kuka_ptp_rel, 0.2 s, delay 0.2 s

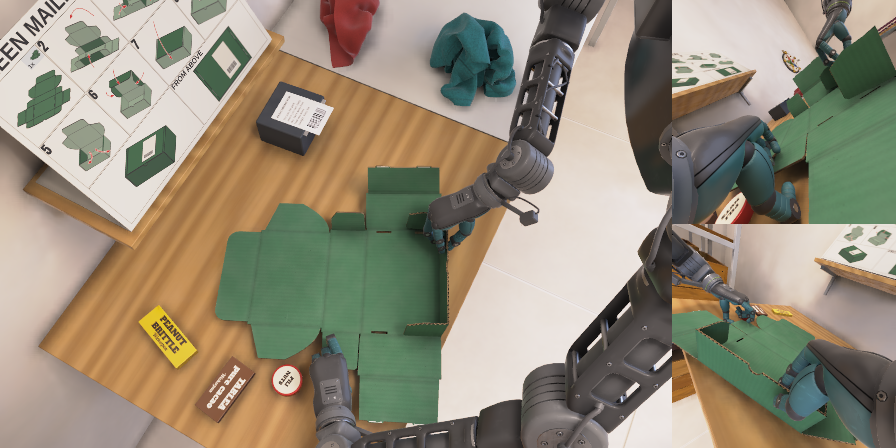R joints 12 23 -84 105 -25 -61 86, 268 84 82, 4 25 -97, 97 23 10, 0, tips 16 36 123, 21 49 125, 4 48 123, -12 46 121. L joints 10 30 -11 47 108 -73 -118, 435 327 18, 16 -43 -89, -32 83 -46, 29, tips 16 -16 107, 16 -77 107, 6 -43 74, -10 -40 66. Torso joints 552. Base. Camera 346 551 1138, 11 -41 -91, -98 -18 -4

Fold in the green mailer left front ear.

L: PTP_REL {A1 -0.71, A2 -0.49, A3 -0.14, A4 1.74, A5 -0.42, A6 1.11, A7 0.99}
L: GRIP(29.1)
